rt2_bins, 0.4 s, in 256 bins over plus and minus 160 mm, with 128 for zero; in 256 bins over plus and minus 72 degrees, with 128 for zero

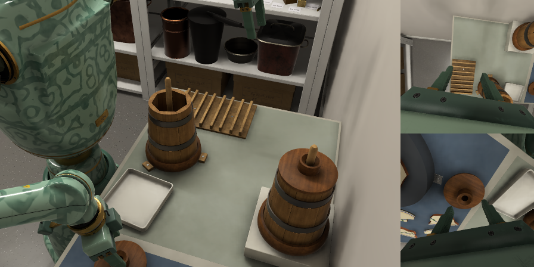R 389 -323 67, 18 17 -97, -65 76 1, 65. L 505 241 316, 26 -2 -97, -6 -100 0, 65. Base. Camera 713 -643 796, -28 67 -69, 93 38 0

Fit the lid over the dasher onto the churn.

0 128 128 128 128 128 128 104 129 129 128 128 128 128 104 128 128 128
